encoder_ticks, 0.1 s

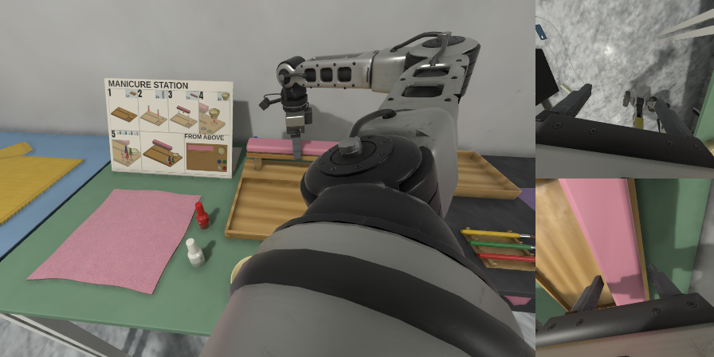R joints 61 108 -73 90 -86 86 -35, 225 -624 898, -13 -5 -99, 32 -95 0, 78. L joints 107 57 -97 90 99 -98 33, 470 323 997, 0 0 -100, 0 -100 0, 110. Torso joints 361. Base. Head -66 40. Camera 75 -78 1244, 32 -70 -65, -91 -41 0
2747,3277,1213,3076,1067,3025,1647,78,3266,2701,947,3077,3177,938,2426,110,361,0,0,2048,1302,2505

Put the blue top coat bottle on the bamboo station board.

2757,3256,1282,3035,1070,3087,1644,46,3266,2700,947,3076,3177,938,2426,110,361,0,0,2048,1302,2505
